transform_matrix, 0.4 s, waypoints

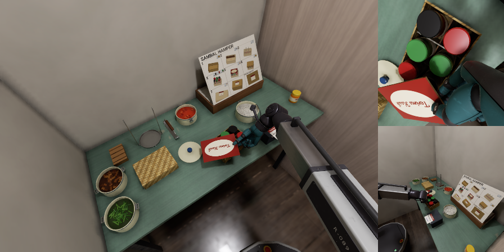R 608 -307 129, 35 91 -23, 4 -26 -97, 0, tips 15 40 122, 23 54 121, 7 53 123, -8 28 64, -17 31 57. Base. Camera 405 125 847, 49 -40 -77, -72 -68 -11
matrix: 0.936 0.036 0.349 0.608 -0.329 -0.259 0.908 -0.307 0.123 -0.965 -0.231 0.129; gripper: 0.000; thumb: 0.015 0.040 0.122; index: 0.023 0.054 0.121; middle: 0.007 0.053 0.123; ring: -0.008 0.028 0.064; little: -0.017 0.031 0.057
base: 0.000 0.000 0.000

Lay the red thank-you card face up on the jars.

matrix: 0.993 0.105 0.054 0.615 -0.019 -0.310 0.951 -0.305 0.117 -0.945 -0.306 0.131; thumb: 0.015 0.056 0.116; index: 0.022 0.048 0.119; middle: 0.006 0.044 0.119; ring: -0.008 0.028 0.063; little: -0.016 0.031 0.058
